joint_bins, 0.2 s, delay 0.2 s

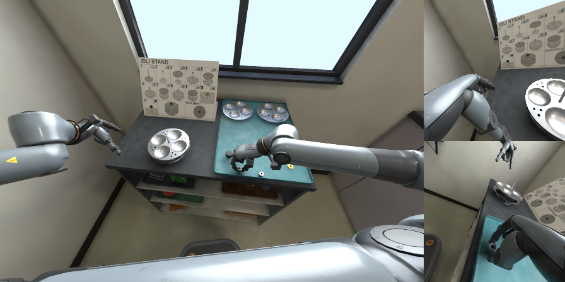R joints 31 86 -54 138 80 -39 -2, 408 -149 23, -12 6 -99, 49 87 -1, 4, tips 16 32 123, 25 60 124, 6 44 68, -13 41 60. L joints 12 123 -32 140 51 -31 105, 494 313 148, 10 -29 -95, -92 -40 2, 71, tips 17 13 122, 29 -105 124, 6 -43 75, -13 -40 67. Torso joints 656. Base. Head -5 50. Camera 127 -7 546, 64 -6 -77, -9 -100 0

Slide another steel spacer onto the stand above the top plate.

142 125 136 132 133 113 148 0 128 128 128 128 128 128 128 128 128 128 128 128 127 127 129 127 129 127 127 186 128 128 128 128 128 128 128 128 128 128 128 128 128 128 128 128 128 128
